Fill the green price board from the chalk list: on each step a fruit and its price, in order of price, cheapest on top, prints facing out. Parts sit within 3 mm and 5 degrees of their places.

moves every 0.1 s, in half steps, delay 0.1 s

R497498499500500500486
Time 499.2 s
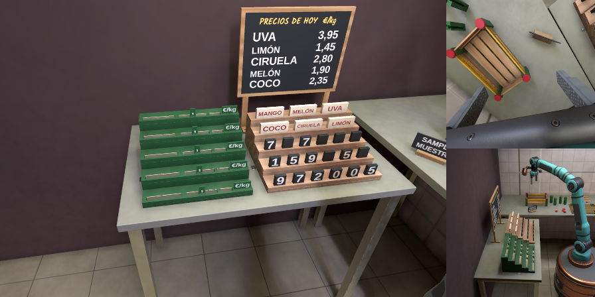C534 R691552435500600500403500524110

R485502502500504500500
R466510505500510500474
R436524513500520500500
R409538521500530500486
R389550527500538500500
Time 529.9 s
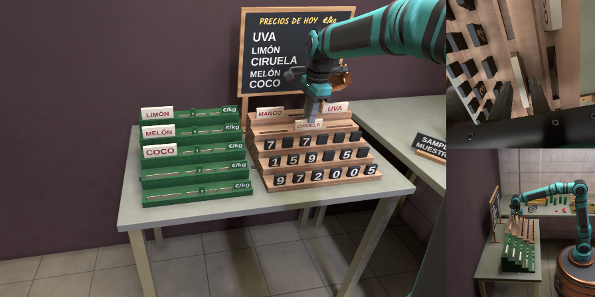C534 R568610453500600500481500598026

R501532497
R499522498
hold
hold
hold
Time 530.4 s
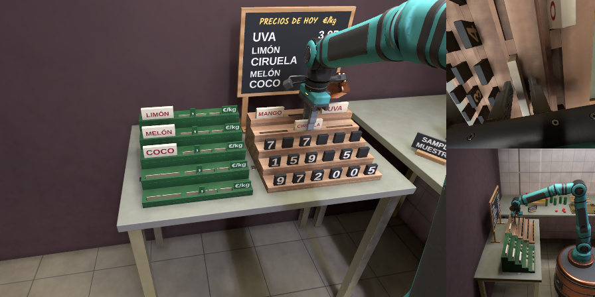C534 R568616453500600500481500598026

R501496497500500500474
hold
hold
R502498499
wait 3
R501480497
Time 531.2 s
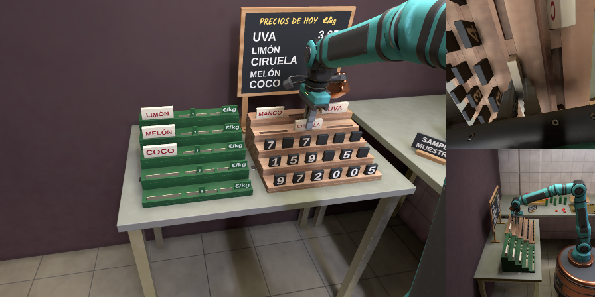C534 R568616453500600500481500598010

R498464497
R489454492
R473456485
R450462475
R428468465
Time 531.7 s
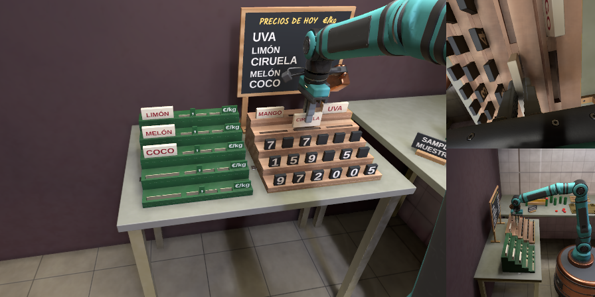C534 R565609451500600500481500598010

R407478456
R395484451
R386488447
R381492443
R378496442
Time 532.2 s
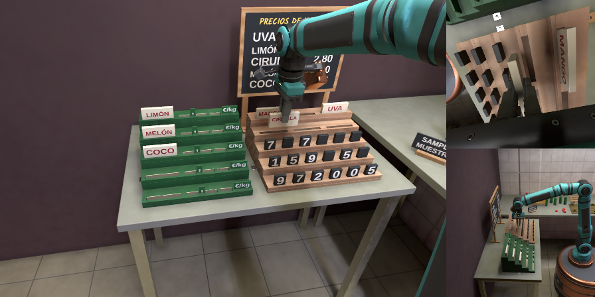C534 R546605443501600501481500598010

R378498442
R379498444
R378500442
R377502443
R377506443
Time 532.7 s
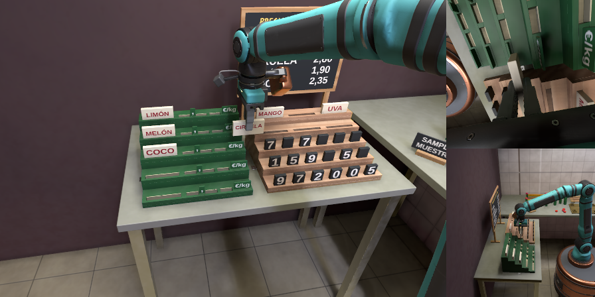C534 R515605429501600501481500598010

R378510442
R379514444
R379520444
R379524444
R379528444
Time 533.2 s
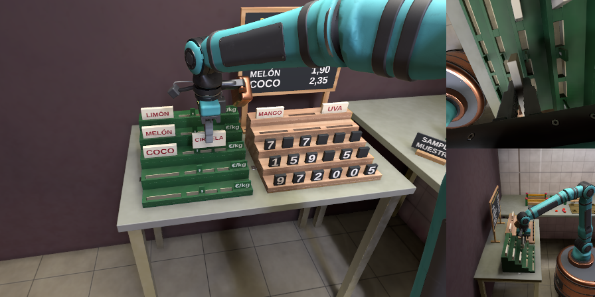C534 R490608417501600501481500598010

R383530446
R389532450
R402534456
R429534467
R455534477
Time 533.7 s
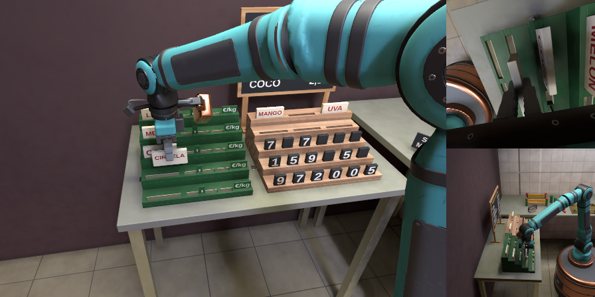C534 R462616405501600500481500598010

R480530488
R493526495501500502500
R499516498
hold
hold
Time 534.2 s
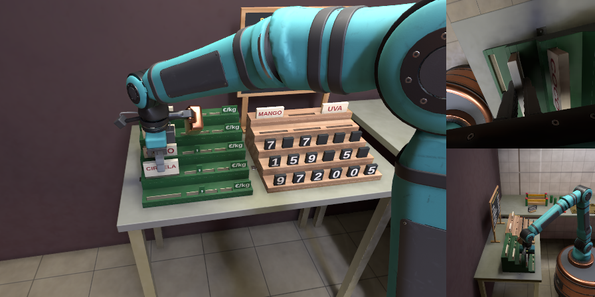C534 R458623403500600501481499598010

hold
R502500499
R502504499
R502506499
R501508497
R501508497
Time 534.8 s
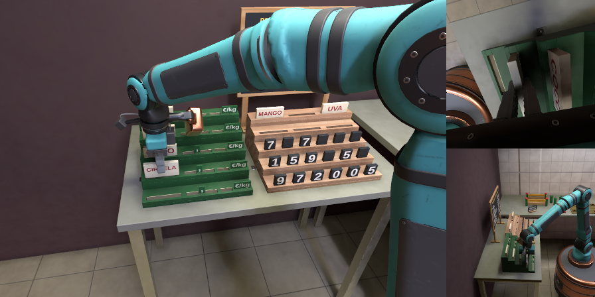C534 R458623403500600501481499598010

R501508497
R502508499
R502508499
R502506499
R501502497
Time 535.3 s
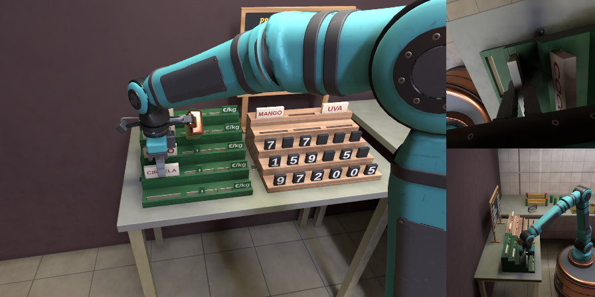C534 R458626403500600501481499598010

hold
hold
R501498497500500500516
hold
hold
hold
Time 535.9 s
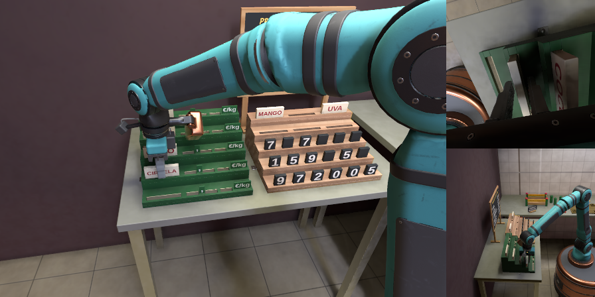C534 R458627403500600501481499598023

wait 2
R502476499
R502454499
R508434502
R517428506
R542426518
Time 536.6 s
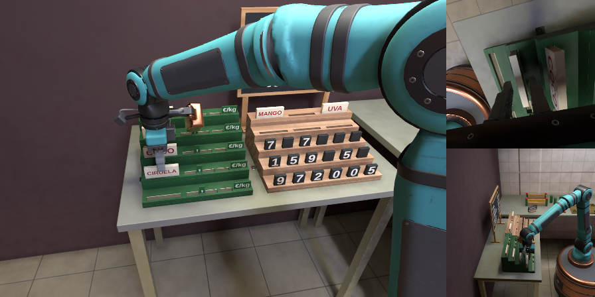C534 R458620403500600501481499598026

R568430531
R595444543
R610464553
R619480557
R622486558500500500500
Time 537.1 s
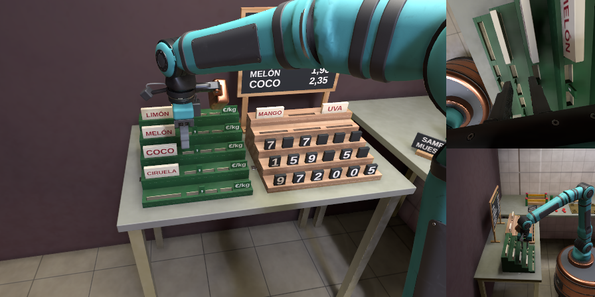C534 R477607413500600500481500598026

R622488558
R622486558
R622488558
R623488557
R623490557
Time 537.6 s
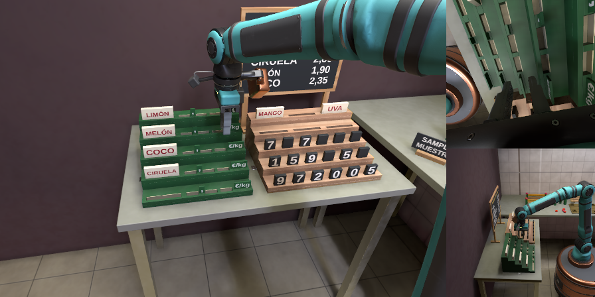C534 R501604425499600500481500598026

R622488558
R622488558
R623488560
R623490560
R623490560
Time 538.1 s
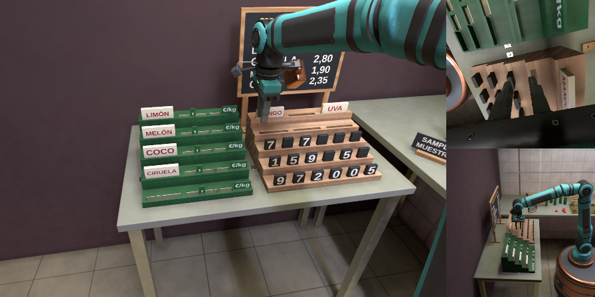C534 R532602440499600500481500598026

R622488558
R623488557
R623488560
R623490560
R623490560
